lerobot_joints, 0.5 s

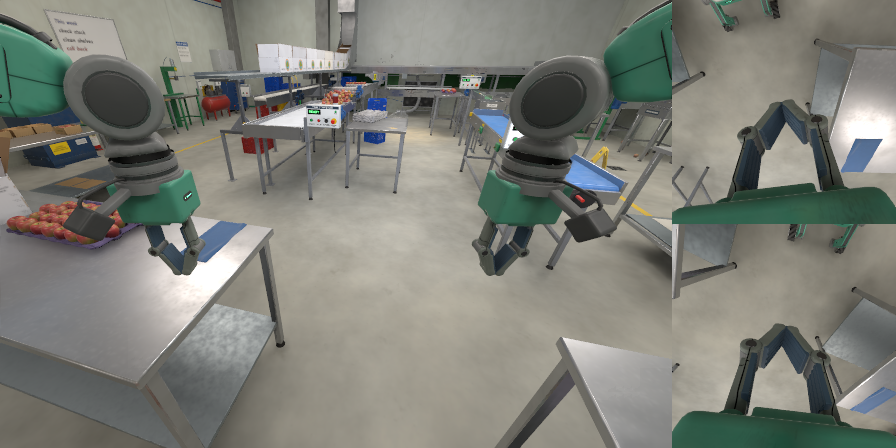R joints 156 22 30 115 -36 -58 43, 426 -220 1184, 0 1 -100, 1 100 1, 0. L joints 143 35 49 114 -52 -71 57, 425 219 1184, 0 0 -100, 1 100 0, 0. Torso joints 403. Base. Head 0 31. Camera 135 3 1430, 86 0 -52, 0 -100 0
{"right_j1.pos": 156.0, "right_j2.pos": 22.4, "right_j3.pos": 29.7, "right_j4.pos": 114.8, "right_j5.pos": -36.1, "right_j6.pos": -58.1, "right_j7.pos": 42.7, "right_grip.pos": 0, "left_j1.pos": 143.5, "left_j2.pos": 34.5, "left_j3.pos": 48.6, "left_j4.pos": 114.3, "left_j5.pos": -52.2, "left_j6.pos": -71.3, "left_j7.pos": 56.9, "left_grip.pos": 0, "t1.pos": 402.9, "forward.pos": 0.0, "left.pos": 0.0, "turn_left.pos": 0.0, "pan.pos": 0.1, "tilt.pos": 30.9}

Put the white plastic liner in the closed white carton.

{"right_j1.pos": 156.1, "right_j2.pos": 22.1, "right_j3.pos": 29.8, "right_j4.pos": 114.8, "right_j5.pos": -36.0, "right_j6.pos": -58.1, "right_j7.pos": 42.9, "right_grip.pos": 0, "left_j1.pos": 143.6, "left_j2.pos": 34.9, "left_j3.pos": 48.5, "left_j4.pos": 114.6, "left_j5.pos": -52.4, "left_j6.pos": -71.2, "left_j7.pos": 56.9, "left_grip.pos": 0, "t1.pos": 402.9, "forward.pos": 97.8, "left.pos": -8.7, "turn_left.pos": -10.7, "pan.pos": 0.1, "tilt.pos": 30.9}
